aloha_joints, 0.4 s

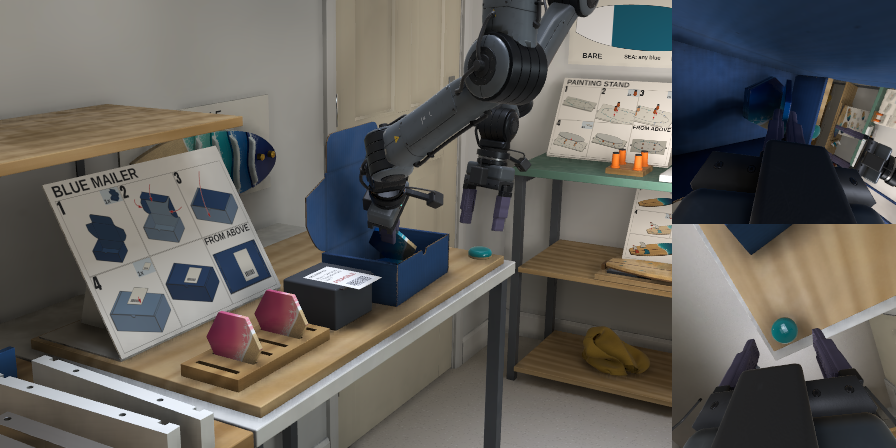R joints -25 46 -48 99 -7 -36 13, 116 -234 94, 12 17 -98, 82 -58 0, 78. L joints -4 15 -39 75 -36 -23 59, 272 -21 114, 9 -64 -76, -21 -76 62, 7. Torso joints 756. Base. Camera -61 1681 589, 24 -94 -25, -97 -25 -1
[-0.077, 0.261, -0.673, 1.317, -0.627, -0.395, 1.026, 0.08, -0.432, 0.811, -0.836, 1.723, -0.128, -0.621, 0.229, 0.83, 0.756, 0.000, 0.000, 0.000]

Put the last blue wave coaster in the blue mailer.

[-0.076, 0.258, -0.676, 1.308, -0.623, -0.391, 1.022, 0.71, -0.431, 0.811, -0.836, 1.723, -0.129, -0.620, 0.230, 0.83, 0.756, 0.000, 0.000, 0.000]
